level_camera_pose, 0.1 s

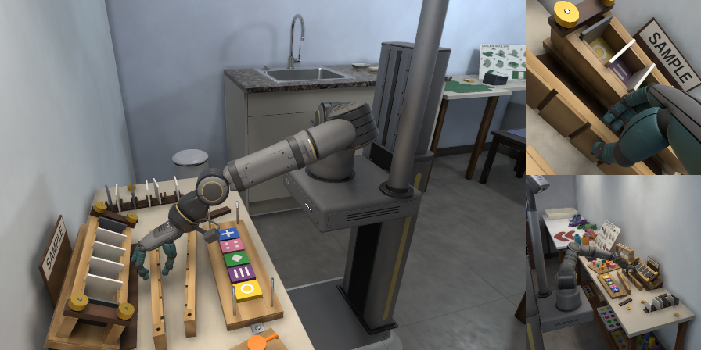R -217 493 545, -13 99 -4, -94 -14 -30, 24, tips 13 21 104, 20 58 105, 5 58 105. Base. Camera 540, 0 44 90, 100 -1 0
R446623386487599496406486470024t500500500i500500500m500500500 B500500500

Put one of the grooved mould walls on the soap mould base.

R446627386486599495406485470017t500503500i500495500m500495500
